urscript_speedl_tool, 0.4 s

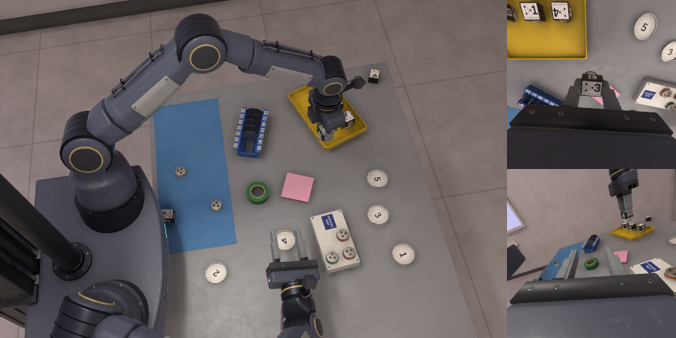R -7 1182 472, -14 0 99, 96 25 13, 48. L 102 1185 760, 0 100 -1, 39 -1 -92, 34. Base. Camera 1326, -6 87 48, 100 7 0

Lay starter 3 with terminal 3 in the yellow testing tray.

speedl(in_tool([0.000, 0.000, 0.001, 0.00, 0.00, 0.00]), a=5) # right
rq_move(143) # right
speedl(in_tool([0.105, -0.129, 0.127, 0.00, 0.00, -0.14]), a=5) # left
rq_move(212) # left
set_base([0.000, 0.000, 0.000])
